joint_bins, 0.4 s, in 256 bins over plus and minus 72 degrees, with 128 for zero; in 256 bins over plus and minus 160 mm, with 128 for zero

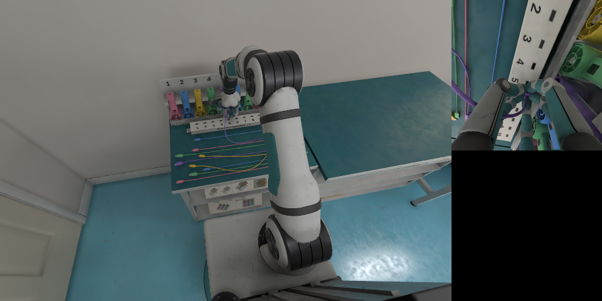R joints -4 44 81 0 55 39, 689 40 67, 0 0 -100, 82 -57 0, 8, tips 0 -11 143, 12 -6 144, 6 9 143, -8 11 144, -9 -4 143. Torso joints 622. Base. Head -10 56. Camera 13 175 756, 55 -10 -83, -17 -99 0

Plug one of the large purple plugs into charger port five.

128 129 128 128 127 128 0 128 128 128 128 128 128 128 128 128 128 128 128 128 128 128 128 128 128 128 128 128
